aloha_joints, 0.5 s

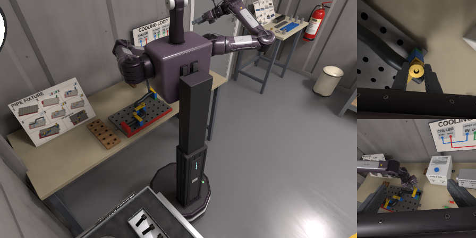R joints 87 125 -60 123 -50 50 -78, 374 -381 566, 62 61 -50, 51 -79 -33, 110. L joints 85 -11 -124 56 -59 14 24, 505 -61 118, -1 0 -100, 67 -74 0, 27. Torso joints 933. Base. Camera -759 553 1126, 58 -41 -70, -57 -82 0
[1.484, -0.185, -2.156, 0.979, -1.038, 0.237, 0.414, 0.24, 1.516, 2.182, -1.038, 2.153, -0.872, 0.876, -1.360, 1.00, 0.933, 0.000, 0.000, 0.000]

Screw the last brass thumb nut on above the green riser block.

[1.486, -0.190, -2.166, 0.987, -1.029, 0.232, -0.667, 0.16, 1.517, 2.183, -1.041, 2.153, -0.872, 0.876, -1.361, 1.00, 0.934, 0.000, 0.000, 0.000]
